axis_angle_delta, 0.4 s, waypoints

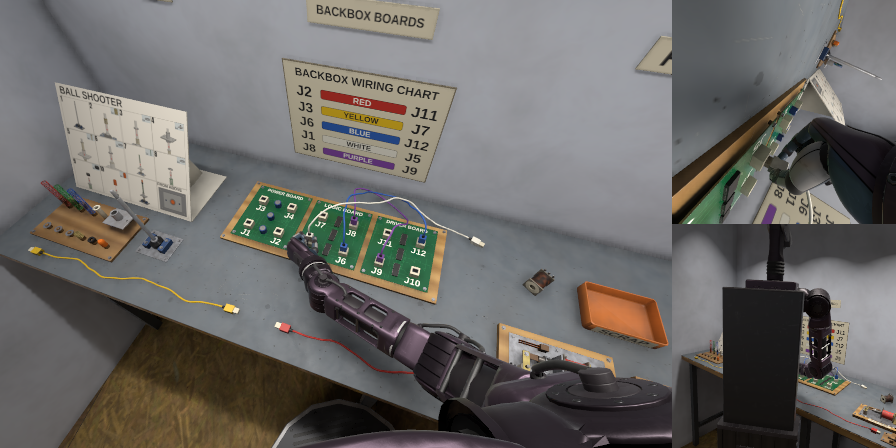R 556 -30 872, 83 -45 -34, 45 89 -7, 4, tips 13 28 104, 13 52 105, 6 38 52, -8 36 47, -18 35 43. Base. Camera 122 -15 1525, 58 -11 -81, -19 -98 0

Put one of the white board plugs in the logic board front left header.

position: 0.0 -0.1 0.0; rotation: -0.44 0.71 0.55 0.5; gripper: 1.1; thumb: 0.0 -0.5 0.0; index: 0.0 0.5 0.1; middle: 0.0 0.0 0.0; ring: 0.0 -0.1 0.0; little: 0.0 0.0 0.0
base: 0.0 0.0 0.0
